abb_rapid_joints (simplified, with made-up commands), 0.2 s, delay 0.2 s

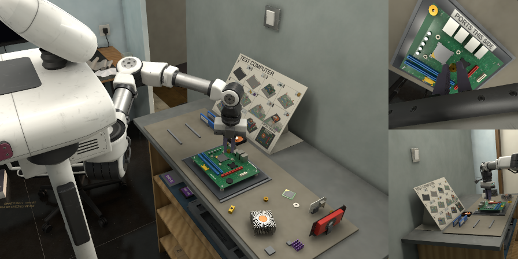R joints -61 109 90 114 73 83 -103, 686 21 96, 0 1 -100, 78 -63 0, 14. Torso joints 596. Base. Camera 84 -765 827, 42 72 -55, 86 -50 0
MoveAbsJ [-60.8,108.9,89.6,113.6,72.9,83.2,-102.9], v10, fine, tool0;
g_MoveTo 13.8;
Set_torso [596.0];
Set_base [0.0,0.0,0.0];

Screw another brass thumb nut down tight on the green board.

MoveAbsJ [-75.3,108.8,87.1,125.0,73.0,81.9,-137.7], v300, fine, tool0;
g_MoveTo 0.0;
Set_base [-0.2,0.0,0.0];
